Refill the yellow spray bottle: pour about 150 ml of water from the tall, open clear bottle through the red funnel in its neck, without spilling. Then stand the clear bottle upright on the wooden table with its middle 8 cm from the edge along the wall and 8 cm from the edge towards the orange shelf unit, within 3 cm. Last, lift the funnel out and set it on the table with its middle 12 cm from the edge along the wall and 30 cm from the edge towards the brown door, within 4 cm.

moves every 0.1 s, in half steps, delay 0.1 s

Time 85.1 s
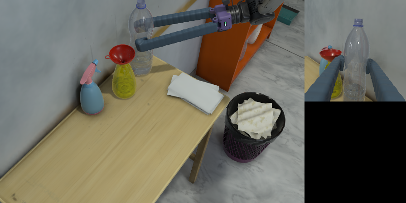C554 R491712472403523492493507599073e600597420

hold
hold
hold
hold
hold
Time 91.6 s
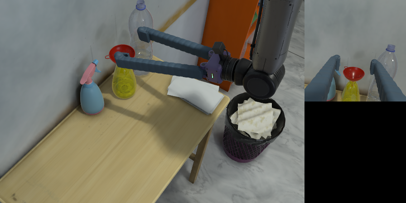C554 R485694441418526550552500585103e569558394

hold
hold
hold
hold
hold
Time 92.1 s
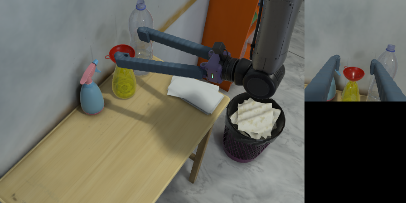C554 R485694441418526550552500585103e569558394

hold
hold
hold
hold
hold
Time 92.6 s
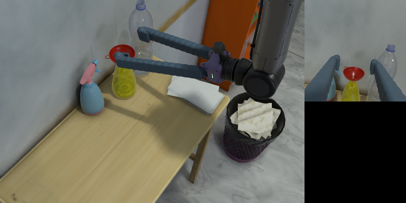C554 R485694441418526550552500585103e569558394

hold
hold
hold
hold
hold
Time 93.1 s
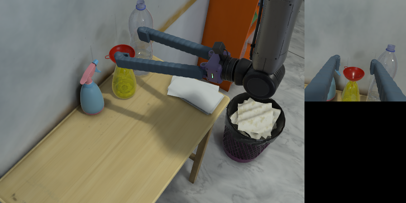C554 R485694441418526550552500585103e569558394

hold
hold
R495514504
R490532508
R483550513
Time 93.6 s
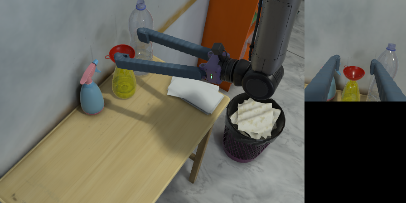C554 R485696441418526550552500585103e568559395

R480554516
R478544517
R480526514
R487510505500500500500
hold
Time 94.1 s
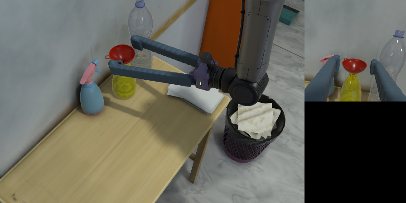C554 R479708445417526550552500586103e563572400

hold
R501496502500500500477
hold
hold
hold
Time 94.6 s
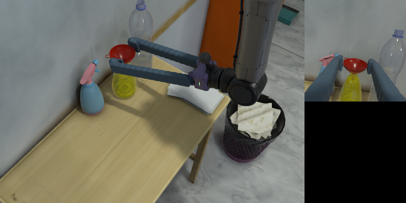C554 R479708446417526550552500585082e562572400

R502496499
R502486499
R502472499
R499458498
R499450498
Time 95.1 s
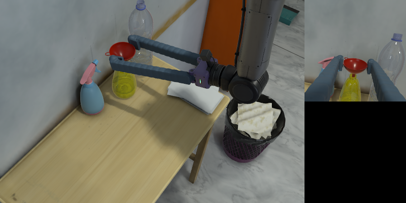C554 R479705446417526550552500585081e563570399

R500456500
R503466501
R502482499
hold
R500498500
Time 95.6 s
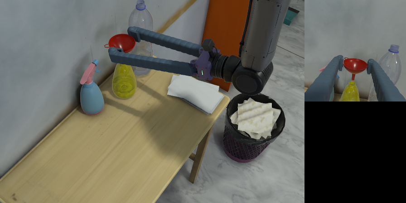C554 R479696445417526550552500585081e565560394

hold
hold
R505494496495502498500
R510490488488502492500
R513488472484504485500
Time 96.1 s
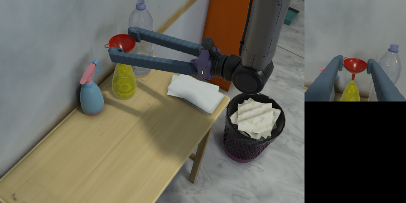C554 R480696445418528550553501585081e565558393

R511490462477506479500
R499498447474506476500
R487506437471504474500
R471520430471504473500
R460528423470504471500
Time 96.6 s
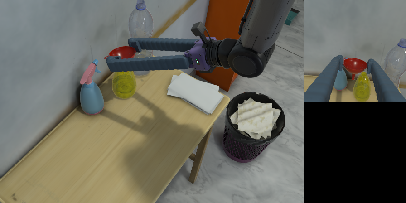C554 R479696432428553544557509582081e565535371

R449536421472506472500
R443544423474506471500
R438554427475506473500
R441558433477508472500
R443566438477510472500
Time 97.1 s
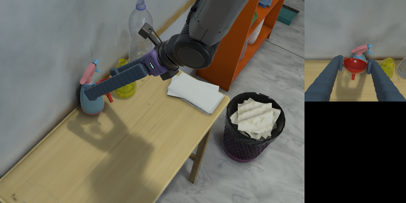C554 R464708411447578532565513575081e552525348

R442570443479512474500
R445576450481514473500
R450580457482518475500
R460582468485522476500
R468580478487522477500
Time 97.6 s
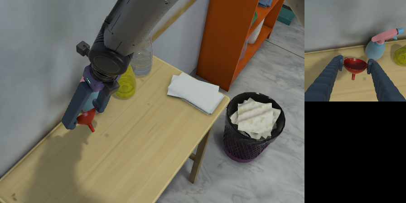C554 R449729398474594522578507562081e530537341

R478568491489520481500
R489556498493518486500
R496540501
R500528500500502500500
R503522501
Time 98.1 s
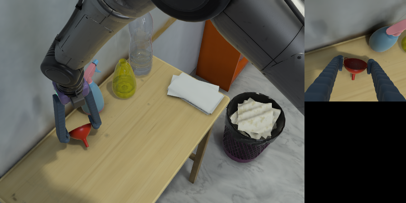C554 R444745396491598518587499549081e513556343

R501518502501500502525
R502512499
hold
hold
R500492500
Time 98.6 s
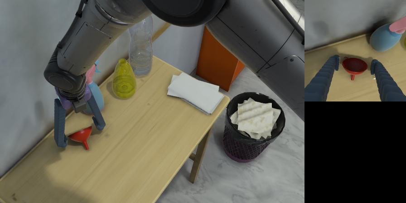C554 R444749396491598518587499549106e511559343

R500480500
R502460499500500500503
R509434495
R514414491500500500505
R515406488
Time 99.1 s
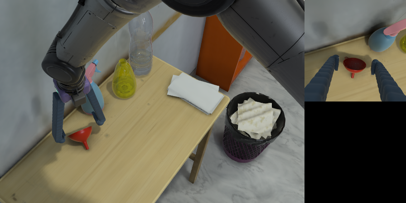C554 R445741395490598518587499549109e514554342

R515408488
R514430491
R510452492
R503476497
R502492499497500499503
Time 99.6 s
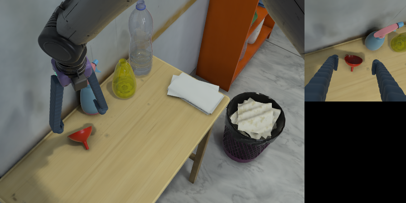C554 R448721392490598518587500549114e524539336

hold
hold
R500496500
hold
hold
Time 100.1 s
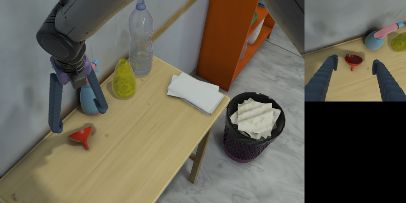C554 R448720392491598517587500549117e524539336

hold
hold
hold
hold
hold
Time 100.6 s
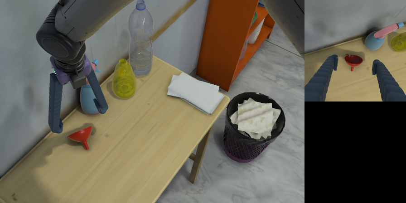C554 R448720392491598517587500549117e524539336

hold
hold
hold
hold
hold
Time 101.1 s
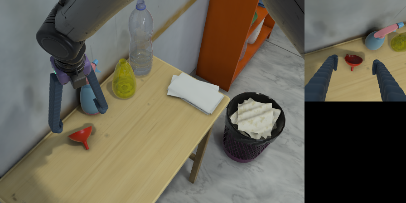C554 R448720392491598517587500549117e524539336

hold
hold
hold
hold
hold
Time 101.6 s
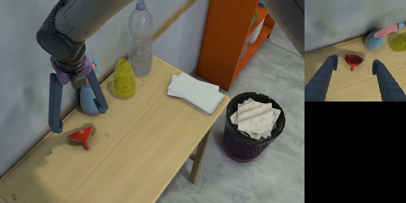C554 R448720392491598517587500549117e524539336

done
